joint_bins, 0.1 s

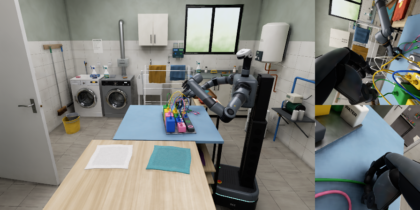R joints 55 57 -73 95 50 -40 40, 654 -153 -1, 1 1 -100, 91 41 1, 0, tips 18 36 107, 24 51 109, 6 44 73, -13 40 64. L joints 23 60 7 107 -78 70 108, 533 206 320, 63 -20 -75, -1 97 -26, 36, tips 17 -20 124, 26 -73 125, 6 -73 125, -15 -73 121. Torso joints 704. Base. Camera 286 1746 736, 29 -89 -34, -95 -31 0

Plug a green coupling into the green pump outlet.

128 129 128 129 129 127 128 1 128 128 128 128 128 128 128 128 127 128 128 127 128 128 128 128 128 128 128 96 128 128 128 128 128 128 128 128 128 128 128 128 128 128 128 128
